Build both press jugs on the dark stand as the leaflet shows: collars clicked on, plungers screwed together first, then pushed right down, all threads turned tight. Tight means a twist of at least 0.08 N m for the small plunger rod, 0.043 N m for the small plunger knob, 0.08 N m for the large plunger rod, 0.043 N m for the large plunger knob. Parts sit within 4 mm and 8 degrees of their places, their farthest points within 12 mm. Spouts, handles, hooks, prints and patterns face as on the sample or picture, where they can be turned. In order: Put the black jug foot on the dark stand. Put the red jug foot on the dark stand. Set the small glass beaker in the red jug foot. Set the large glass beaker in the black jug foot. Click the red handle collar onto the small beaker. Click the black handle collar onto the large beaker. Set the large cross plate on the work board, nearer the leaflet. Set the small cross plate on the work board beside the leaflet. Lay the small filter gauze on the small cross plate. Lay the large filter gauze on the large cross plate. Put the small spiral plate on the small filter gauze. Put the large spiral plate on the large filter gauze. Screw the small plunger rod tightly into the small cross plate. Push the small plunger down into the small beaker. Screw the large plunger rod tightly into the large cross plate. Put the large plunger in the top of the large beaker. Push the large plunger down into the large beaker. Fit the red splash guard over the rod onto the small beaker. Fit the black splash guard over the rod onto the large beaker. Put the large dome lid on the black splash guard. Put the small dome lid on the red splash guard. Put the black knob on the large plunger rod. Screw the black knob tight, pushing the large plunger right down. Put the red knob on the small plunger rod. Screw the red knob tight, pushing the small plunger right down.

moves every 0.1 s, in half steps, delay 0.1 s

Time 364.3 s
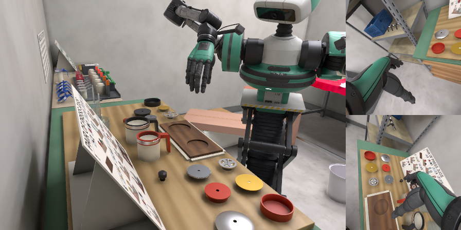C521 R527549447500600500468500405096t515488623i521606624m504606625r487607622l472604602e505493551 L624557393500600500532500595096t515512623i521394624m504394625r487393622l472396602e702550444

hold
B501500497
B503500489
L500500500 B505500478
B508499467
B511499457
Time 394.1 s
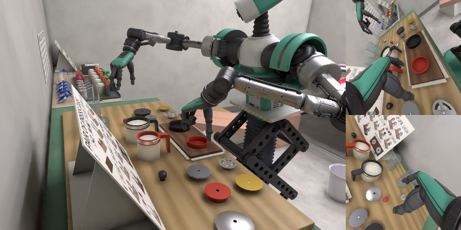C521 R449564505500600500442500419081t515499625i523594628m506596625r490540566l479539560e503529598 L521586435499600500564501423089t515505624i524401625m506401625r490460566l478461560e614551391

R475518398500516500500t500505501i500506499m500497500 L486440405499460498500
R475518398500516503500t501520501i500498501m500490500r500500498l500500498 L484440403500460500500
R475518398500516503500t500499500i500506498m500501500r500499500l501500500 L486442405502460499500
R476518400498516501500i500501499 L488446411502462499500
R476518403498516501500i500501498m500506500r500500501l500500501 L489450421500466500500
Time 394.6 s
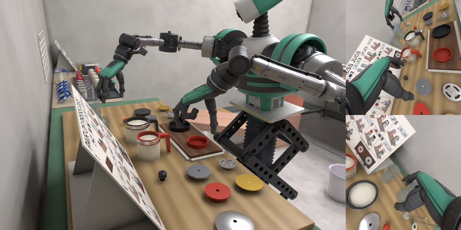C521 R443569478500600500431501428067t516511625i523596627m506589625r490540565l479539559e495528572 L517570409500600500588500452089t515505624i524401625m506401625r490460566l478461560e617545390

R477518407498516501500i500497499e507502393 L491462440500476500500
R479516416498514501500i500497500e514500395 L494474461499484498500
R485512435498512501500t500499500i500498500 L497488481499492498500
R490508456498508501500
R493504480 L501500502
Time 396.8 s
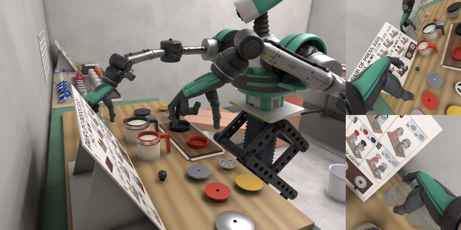C521 R436584453500600499421500439076t515501624i523592625m506592625r490540566l478539560e498534541 L515561395501600501596499471089t515505624i524401625m506401625r490460566l478461560e614544390

Rt500504500i500495500m500495500
Rt500505500i500495500m500495500
Ri500495500m500495500
Rt500504500i500495500m500495500
Rt500499500i500495500m500499500
Rt501516500i500493500m500493499r500500498l500500499
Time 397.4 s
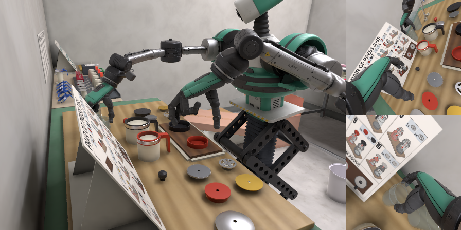C521 R436584453500600499421500439064t515506624i524584625m506585626r490540566l478539560e498534541 L515561395501600501596499471089t515505624i524401625m506401625r490460566l478461560e614544390

R501500502t502534495i499486499m500485497r500500497l501500497
Rt503547488i498479497m500479494
Rt503545488r500500497l501501497
Rt503545488i498476496m500477494r500500497l501500497
Rl500500498
Rr500500497l500500498
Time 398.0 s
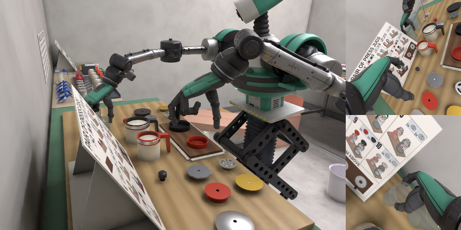C521 R436584453500600499421500439059t515510625i524583625m506584625r490540562l479540556e498534542 L515561395501600501596499471089t515505624i524401625m506401625r490460566l478461560e614544390

hold
Rr500500497l500501498
R500490500
R500474500
R499448506500496500500t504545487r499501499l500501498
R500426518500488500500
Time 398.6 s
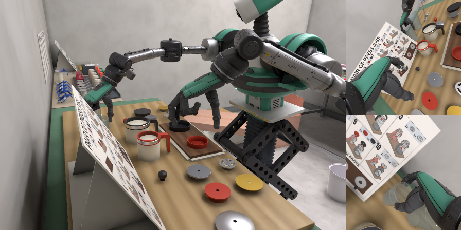C521 R436583453501600499421500439059t515509625i524583626m506584625r491540558l479540553e498534541 L515561395501600501596499471089t515505624i524401625m506401625r490460566l478461560e614544390

R500410537500478500500e492462543
R498404551500470500500r500501499l500501499e491462552
R505404556500462500500e494468555
R519406557500458500500
R545420548500454500500r500502499
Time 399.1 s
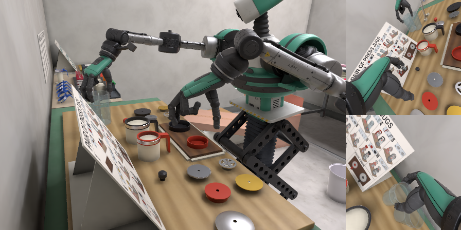C521 R437558464500600499439500420059t515510625i524583626m507584625r490541556l478542551e496524555 L515561395501600501596499471089t515505624i524401625m506401625r490460566l478461560e614544390

R575442534500454500500
R598466520500456497500
R608486511500458497500e500504550
R613496504500460497500e502502543
R616498502502462499500
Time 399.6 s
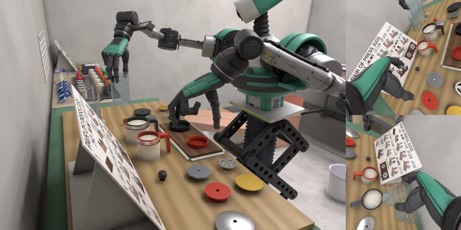C521 R456547471499600499472499404059t515510625i524583626m507584625r490543556l478542550e496524567 L515561395501600501596499471089t515505624i524401625m506401625r490460566l478461560e614544390

R616498502502462499500
R616500502500462497500
R614502499500462497500
R613510494500462497500e499508498
R609522484500460497500e497510487
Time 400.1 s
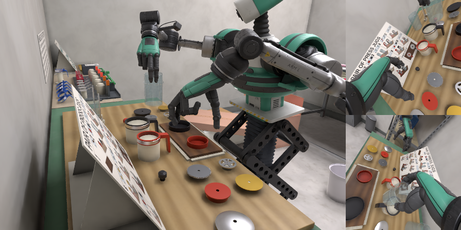C521 R486547471499600500506500400059t516510625i524583626m507584625r490543556l478542550e496526573 L515561395501600501596499471089t515505624i524401625m506401625r490460566l478461560e614544390

R603538474500458497500e495518473
R591550463499460498500
R581560453499462498500
R572566453500464500500
R564564455500466500500
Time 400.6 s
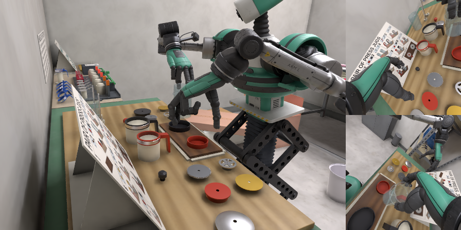C521 R512558464500600500542500409059t516510625i524583626m507584625r490543556l478542550e495531565 L515561395501600501596499471089t515505624i524401625m506401625r490460566l478461560e614544390

R552552462500474500500
R537536472499482498500
R521520485499488498500
hold
R501500502
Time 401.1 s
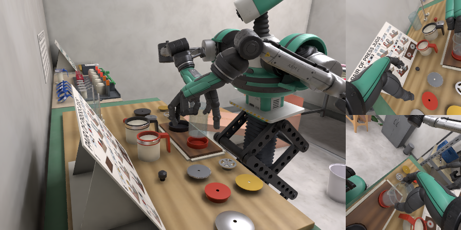C521 R524571454500600500561500421059t516510625i524583626m507584625r490543556l478542550e496538553 L515561395501600501596499471089t515505624i524401625m506401625r490460566l478461560e614544390

R501498502
hold
hold
R501508502e500496503
R500520503
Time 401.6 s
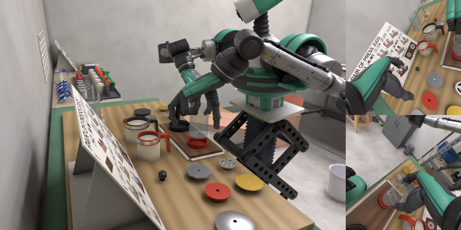C521 R524571454500600500561500421059t516510625i524583626m507584625r490543556l478542550e496538553 L515561395501600501596499471089t515505624i524401625m506401625r490460566l478461560e614544390

R498524501503500500500
R500526500
R500520500500500500500
R501514502
R501506502
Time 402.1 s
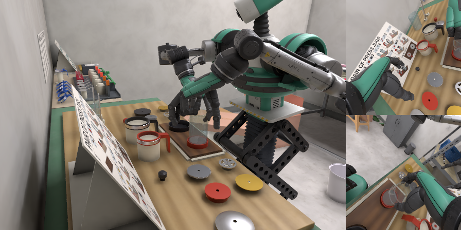C521 R524578455500600501561500421059t515509625i524583625m507584625r490543556l478542550e496540553 L515561395501600501596499471089t515505624i524401625m506401625r490460566l478461560e614544390

hold
hold
R500514500
R500524500
R500528500
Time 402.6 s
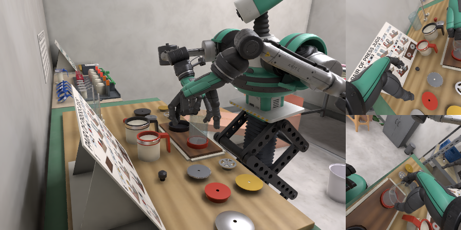C521 R524579455500600500561500421059t515509625i524583625m507584625r490543556l478542550e496541554 L515561395501600501596499471089t515505624i524401625m506401625r490460566l478461560e614544390

R498526501
R501524502
R501520502
hold
R498518501
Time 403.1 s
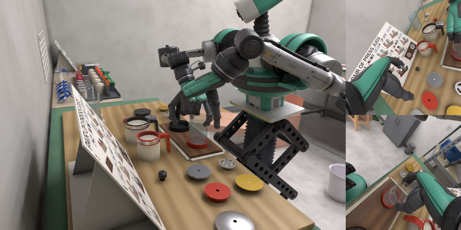C521 R524582455500600500561500421059t515509624i524583625m506584625r490543556l478542550e496543554 L515561395501600500596499471089t515505624i524401625m506401625r490460566l478461560e614544390

hold
hold
R498508501
R498500501
R500500500
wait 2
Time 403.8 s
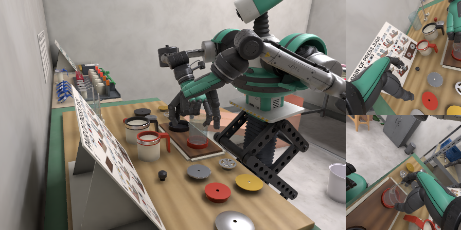C521 R524582455500600501561500421059t515509624i524583625m507584625r490543556l478542550e496543554 L515561395501600501596499471089t515505624i524401625m506401625r490460566l478461560e614544390

hold
Rt502535493i498483498m499483496
Rt500512499i499494499m500494499
Rt500499500i500501500m500501500
Rt500499500i500501500
Rt500499500i500502500m500502500
Rt500499500i500502500m500502500
Rt500495499i500505500m500505500r500499501l500499501
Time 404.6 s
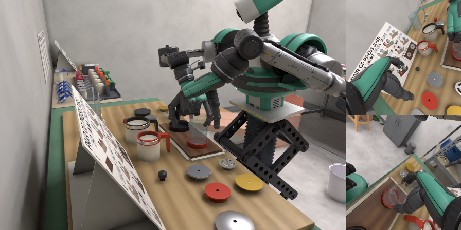C521 R524582455500600501561500421065t515506624i524586625m506586625r490543556l478542550e496543554 L515561395501600501596499471089t515505624i524401625m506401625r490460566l478461560e614544390

Rt500491499i500510500m500510500r500499502l501497503
Rt500492500i500510500m500510500r500498506l500499504
Rt500496501i500505500m500505500r500499504l501498504
Rt500500501m500499500r500497504l500499505
Rm500498500r500498503
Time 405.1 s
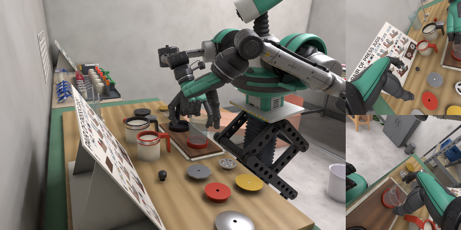C521 R524582455500600501561500421084t515497624i524596625m506596625r490541561l478539555e496543554 L515561395501600501596499471089t515505624i524401625m506401625r490460566l478461560e614544390

Ri500499500m500499500r500499503l500500503
Rr500500502l501500502
Rr500500502
Rr500500502
Rr500501501
R501498502t500497500i500503500m500503500r500501501
R500482500t500493499i500507500m500508500
R496464501500502500500i500507500
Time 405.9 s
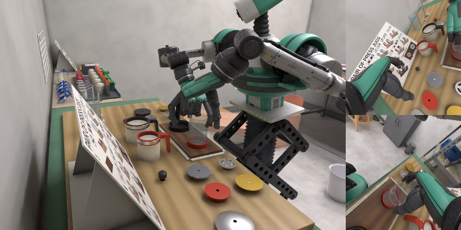C521 R524582455500600501561500421083t515498625i524596625m506595625r490540566l479539559e496543554 L515561395501600501596499471089t515505624i524401625m506401625r490460566l478461560e614544390

R480450507500508500500e496470508
R458442512500514500500t500498500
R430442519500522500500
R412450526500530500500
R402456527500534500500
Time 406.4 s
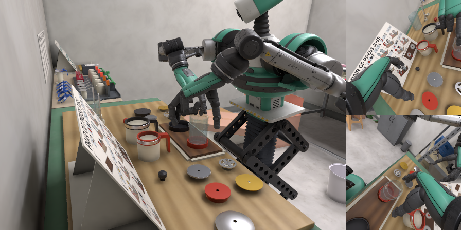C521 R515569457500600501553500415096t515491624i524603625m506603625r490540566l479539559e495536557 L515561395501600501596499471089t515505624i524401625m506401625r490460566l478461560e614544390

R401464528501534502500e498476535
R398472528501534502500e500480534
R395480530500532500500e500488528
R395490530500532500500e502492524
R395498530501532502500
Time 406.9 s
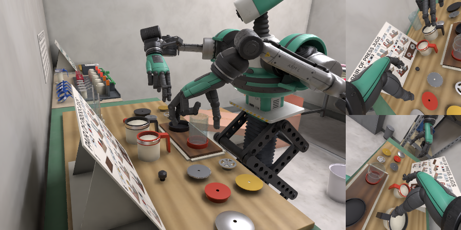C521 R489560465501600500524500403096t515491624i524603625m506603625r490540566l479539559e495532567 L515561395501600501596499471089t515505624i524401625m506401625r490460566l478461560e614544390

R394500532500534503500
R395502530500534503500
R394500529501534502500
R394502529501532502500
R395506530500532503500e498492488
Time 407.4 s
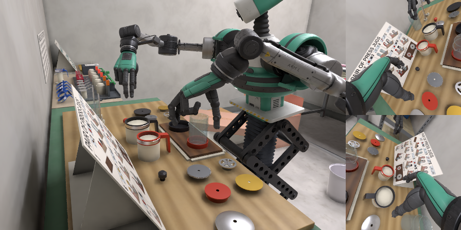C521 R460560473501600500493500400096t515491624i524603625m506603625r490540566l479539559e495531569 L515561395501600501596499471089t515505624i524401625m506401625r490460566l478461560e614544390

R397510529498534501500e500492487
R397514529498534501500
R398520528500532503500
R404524526500530503500
R416524524501528502500
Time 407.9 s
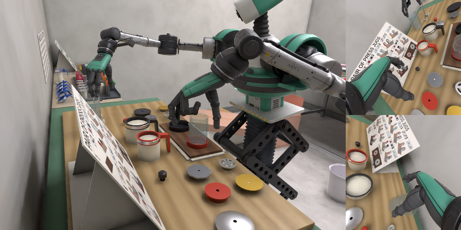C521 R432563481501600499464500407096t515491624i524603625m506603625r490540566l479539559e495530564 L515561395501600500596499471089t515505624i524401625m506401625r490460566l478461560e614544390

R436518517501522502500
R459512511500514503500
R480506504500508503500
hold
hold
